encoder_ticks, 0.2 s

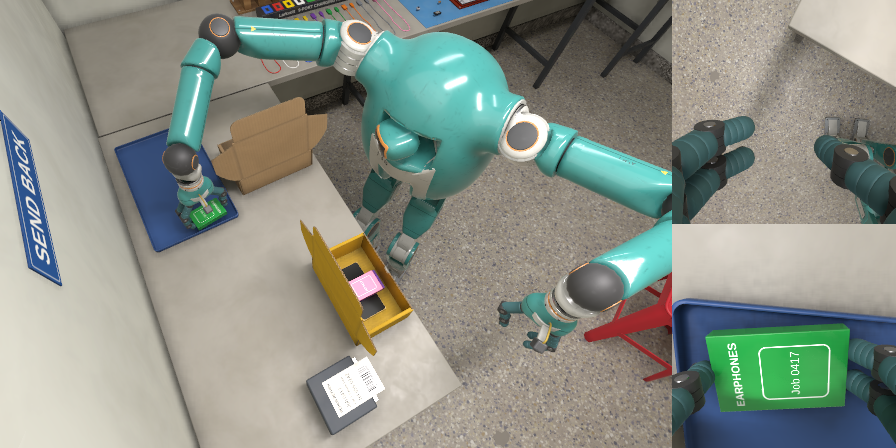R joints 104 71 -107 82 108 -65 42, 538 -359 31, 0 -1 -100, 97 -26 0, 86, tips 0 -54 146, 12 48 147, -12 48 147. L joints 63 105 -39 110 -74 90 -63, 393 432 191, 6 0 -100, -1 -100 0, 40, tips 0 29 145, 12 -28 147, -12 -28 146. Torso joints 461. Base. Camera 782 209 956, -41 -25 -88, -59 81 5
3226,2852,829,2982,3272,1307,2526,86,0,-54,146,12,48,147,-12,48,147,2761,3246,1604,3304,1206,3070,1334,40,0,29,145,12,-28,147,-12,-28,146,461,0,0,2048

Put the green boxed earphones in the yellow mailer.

3282,2855,834,2986,3288,1260,2486,71,0,-48,146,12,44,147,-12,43,147,2762,3248,1604,3304,1206,3070,1333,40,0,29,145,12,-28,147,-12,-28,146,460,0,0,2048
